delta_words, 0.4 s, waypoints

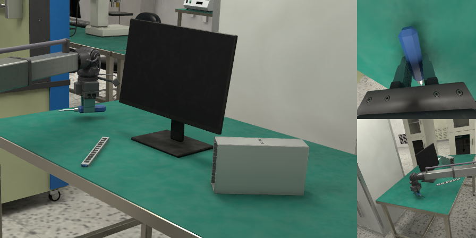R -296 514 1993, 0 100 0, 41 0 -91, 24. Base. Camera 552, 1 26 97, 100 -5 0

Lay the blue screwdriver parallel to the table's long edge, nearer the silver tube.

R left 1 up 5 near 4 cw 1 close 10 B500500500
